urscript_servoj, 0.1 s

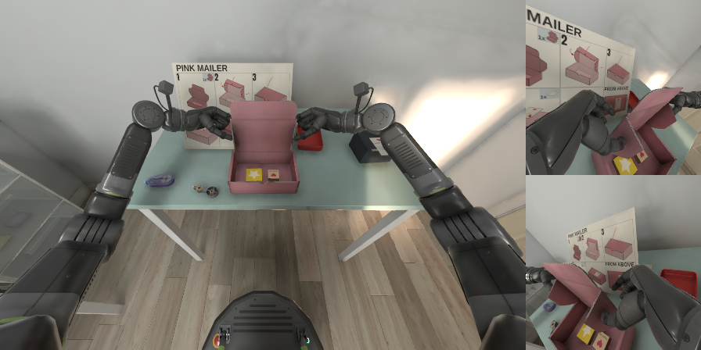R joints 63 38 -40 85 95 -53 33, 609 -99 931, -17 85 -50, 98 20 0, 29, tips 14 16 124, 15 76 125, 6 43 74, -10 40 66, -21 39 59. L joints 58 28 -24 83 85 -66 31, 610 96 932, -20 -84 -50, -97 23 0, 30, tips 15 -15 124, 15 -76 125, 6 -44 74, -10 -40 66, -21 -39 60. Torso joints 191. Base. Head 0 42. Camera 153 0 1269, 63 0 -77, 0 -100 0
servoj([1.0987, 0.6652, -0.6971, 1.4822, 1.6603, -0.9337, 0.5758]) # right
rq_move(179) # right
set_thumb([0.014, 0.016, 0.124]) # right
set_index([0.015, 0.076, 0.125]) # right
set_middle([0.006, 0.043, 0.074]) # right
set_ring([-0.010, 0.040, 0.066]) # right
set_little([-0.021, 0.039, 0.059]) # right
servoj([1.0064, 0.4964, -0.4268, 1.4419, 1.4893, -1.1530, 0.5339]) # left
rq_move(176) # left
set_thumb([0.015, -0.015, 0.124]) # left
set_index([0.015, -0.076, 0.125]) # left
set_middle([0.006, -0.044, 0.074]) # left
set_ring([-0.010, -0.040, 0.066]) # left
set_little([-0.021, -0.039, 0.060]) # left
set_torso([0.191])
set_base([0.000, 0.000, 0.0000])
set_head([0.0001, 0.7319])

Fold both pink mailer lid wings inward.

servoj([1.0788, 0.6837, -0.6984, 1.5399, 1.6477, -0.9222, 0.6105]) # right
rq_move(198) # right
set_thumb([0.015, 0.020, 0.124]) # right
set_index([0.015, 0.071, 0.125]) # right
set_middle([0.006, 0.043, 0.073]) # right
set_little([-0.022, 0.039, 0.059]) # right
servoj([0.9695, 0.5125, -0.4295, 1.5288, 1.4547, -1.1288, 0.6051]) # left
rq_move(195) # left
set_thumb([0.016, -0.020, 0.124]) # left
set_index([0.015, -0.072, 0.125]) # left
set_middle([0.006, -0.044, 0.073]) # left
set_ring([-0.010, -0.041, 0.066]) # left
set_little([-0.021, -0.039, 0.059]) # left
